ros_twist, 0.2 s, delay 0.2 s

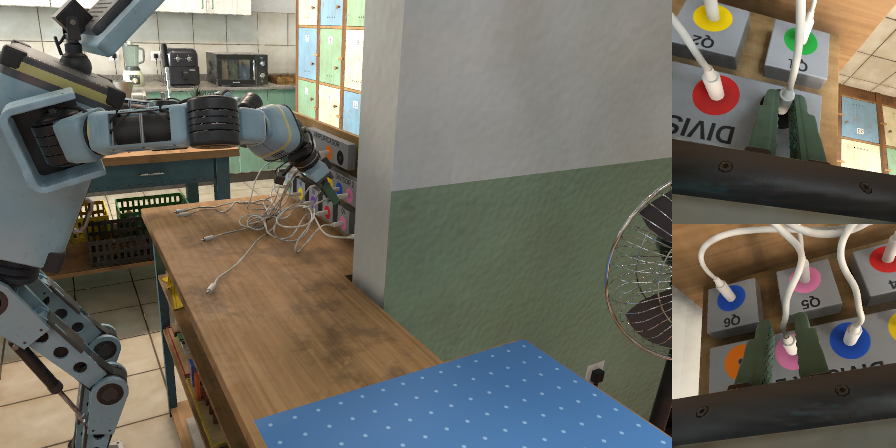R 672 -270 145, 58 0 -82, 1 100 1, 20. L 703 151 155, 56 -1 -83, 0 100 -1, 11. Base. Camera 62 -1471 568, 43 83 -35, 89 -45 3

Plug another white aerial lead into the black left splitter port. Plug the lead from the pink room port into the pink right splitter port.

right_twist: {linear: {x: 0.000, y: 0.000, z: 0.000}, angular: {x: -0.04, y: 0.01, z: 0.01}}
right_gripper: {position: 0.000}
left_twist: {linear: {x: 0.000, y: 0.000, z: 0.000}, angular: {x: 0.00, y: 0.00, z: 0.00}}
left_gripper: {position: 0.000}
cmd_vel: {linear: {x: 0.000, y: 0.000}, angular: {z: 0.00}}
